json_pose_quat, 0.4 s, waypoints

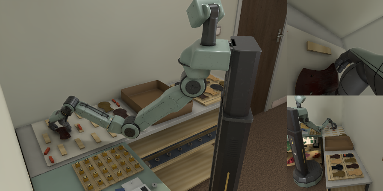R 831 -21 29, 3 -35 -94, 100 1 3, 77, tips 19 8 149, 30 107 150, 8 102 150, -13 50 71. Base. Camera 47 1071 879, 22 -86 -45, -97 -23 -2
{"arm": {"position": [0.831, -0.021, 0.029], "rotation": [0.138, 0.695, 0.697, -0.113], "gripper": 0.077, "thumb": [0.019, 0.008, 0.149], "index": [0.030, 0.107, 0.150], "middle": [0.008, 0.102, 0.150], "ring": [-0.013, 0.050, 0.071]}, "base": [0.000, 0.000, 0.000]}

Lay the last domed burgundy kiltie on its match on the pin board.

{"arm": {"position": [0.831, -0.021, 0.040], "rotation": [0.140, 0.691, 0.700, -0.114], "gripper": 0.076, "thumb": [0.020, 0.008, 0.149], "index": [0.031, 0.104, 0.150], "ring": [-0.013, 0.049, 0.076]}}
